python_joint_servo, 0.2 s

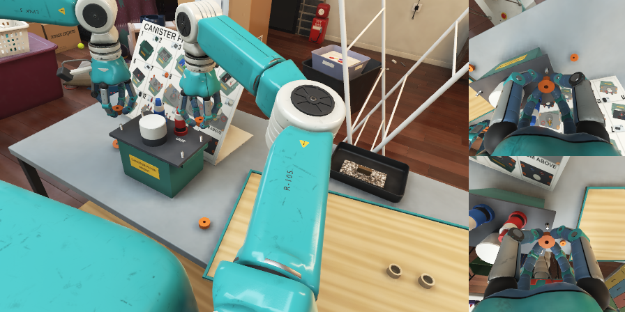R joints 105 24 -66 62 97 -102 -165, 526 -23 180, -1 0 -100, -68 -73 0, 20, tips 0 -17 122, 17 0 122, 0 16 122, -16 0 123. L joints 118 55 -96 93 -62 83 162, 486 170 180, 0 1 -100, -25 97 1, 20, tips 0 16 122, 17 0 122, 0 -17 122, -16 0 122. Torso joints 309. Base. Camera -12 -280 566, 74 23 -63, 35 -94 6
right.servo_j([1.837, 0.419, -1.160, 1.089, 1.692, -1.776, -2.886])
right.gripper.move(0.020)
right.move_thumb(0.000, -0.017, 0.122)
right.move_index(0.017, 0.000, 0.122)
right.move_middle(0.000, 0.016, 0.122)
right.move_ring(-0.016, 0.000, 0.123)
left.servo_j([2.063, 0.954, -1.672, 1.628, -1.089, 1.449, 2.833])
left.gripper.move(0.020)
left.move_thumb(0.000, 0.016, 0.122)
left.move_index(0.017, 0.000, 0.122)
left.move_middle(0.000, -0.017, 0.122)
left.move_ring(-0.016, 0.000, 0.122)
torso.move(0.309)
base.move(0.000, 0.000, 0.000)

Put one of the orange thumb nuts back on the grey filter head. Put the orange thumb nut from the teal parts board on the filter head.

right.servo_j([1.827, 0.421, -1.162, 1.102, 1.685, -1.766, -2.884])
right.gripper.move(0.005)
right.move_thumb(0.000, -0.010, 0.119)
right.move_index(0.005, 0.000, 0.117)
right.move_middle(0.000, 0.005, 0.117)
right.move_ring(-0.004, 0.000, 0.117)
left.servo_j([2.057, 0.956, -1.675, 1.635, -1.094, 1.440, 2.840])
left.gripper.move(0.005)
left.move_thumb(0.000, 0.009, 0.119)
left.move_index(0.007, 0.000, 0.118)
left.move_middle(0.000, -0.006, 0.118)
left.move_ring(-0.005, 0.000, 0.117)
